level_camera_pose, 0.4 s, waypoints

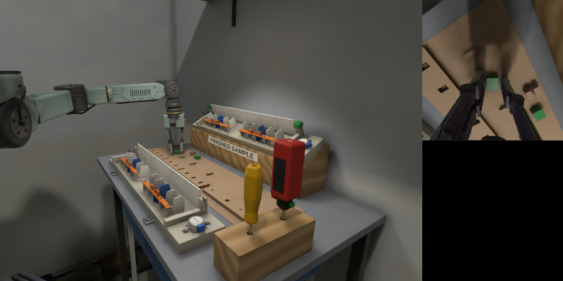R -145 310 1038, 4 100 3, 100 -4 4, 27. Base. Camera 339, 0 26 97, 100 -1 0
R464578509504600503600496504027 B500500500

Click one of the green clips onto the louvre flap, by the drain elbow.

R463572509
